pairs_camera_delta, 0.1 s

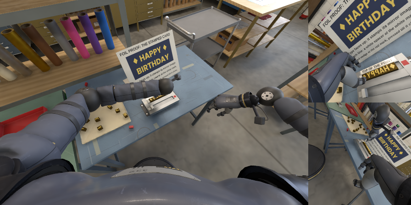R 311 53 606, -5 51 86, -93 -34 15, 21, tips 15 22 125, 15 72 126, 7 43 74, -10 40 66, -21 39 59. L -10 -55 716, -3 48 87, 61 70 -37, 21, tips 15 -21 125, 15 -72 126, 6 -43 74, -10 -40 66, -22 -39 60. Base. Camera 676, 0 -52 -85

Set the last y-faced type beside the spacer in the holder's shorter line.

R: position x=+0 y=+0 z=+0 grip=+1 thumb thumb_x=+0 thumb_y=+0 thumb_z=+0 index index_x=+0 index_y=+0 index_z=+0 middle middle_x=+0 middle_y=+0 middle_z=+0 ring ring_x=+0 ring_y=+0 ring_z=+0 little little_x=+0 little_y=+0 little_z=+0 | L: position x=-60 y=+26 z=-15 rotation rx=-0.5 ry=-3.6 rz=-4.8 grip=-1 thumb thumb_x=+0 thumb_y=+0 thumb_z=+0 index index_x=+0 index_y=+0 index_z=+0 middle middle_x=+0 middle_y=+0 middle_z=+0 ring ring_x=+0 ring_y=+0 ring_z=-1 little little_x=+0 little_y=+0 little_z=+0 | base forward=+0 left=+0 turn_left=+0.0
